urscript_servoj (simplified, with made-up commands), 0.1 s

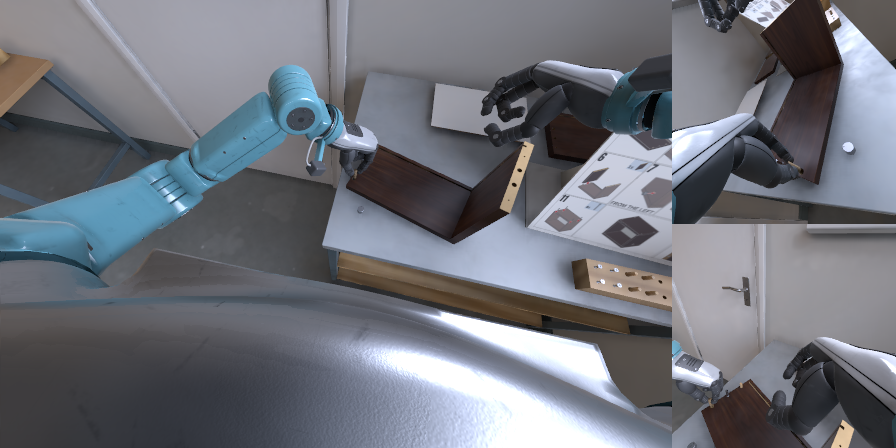R joints 65 66 -47 132 70 -60 69, 466 -156 993, -5 57 -82, 100 9 0, 11, tips 17 29 107, 18 66 108, 6 44 74. L joints 48 24 -48 114 46 -80 4, 456 30 832, -1 0 -100, -54 84 0, 0, tips 15 -37 125, 18 -57 126, 6 -44 66. Torso joints 237. Base. Head 12 69. Camera 152 11 1264, 35 7 -93, 21 -98 0
right: servoj([1.1371, 1.1467, -0.8156, 2.3048, 1.2248, -1.0468, 1.2120])
right: rq_move(225)
right: set_thumb([0.017, 0.029, 0.107])
right: set_index([0.018, 0.066, 0.108])
right: set_middle([0.006, 0.044, 0.074])
left: servoj([0.8424, 0.4210, -0.8445, 1.9964, 0.8097, -1.3920, 0.0754])
left: rq_move(255)
left: set_thumb([0.015, -0.037, 0.125])
left: set_index([0.018, -0.057, 0.126])
left: set_middle([0.006, -0.044, 0.066])
set_torso([0.237])
set_base([0.000, 0.000, 0.0000])
set_head([0.2068, 1.2000])

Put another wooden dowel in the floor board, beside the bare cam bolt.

right: set_thumb([0.017, 0.028, 0.107])
left: servoj([0.8353, 0.4228, -0.8474, 1.9930, 0.8041, -1.3825, 0.0705])
left: set_thumb([0.014, -0.040, 0.124])
left: set_index([0.018, -0.054, 0.125])
left: set_middle([0.006, -0.044, 0.067])
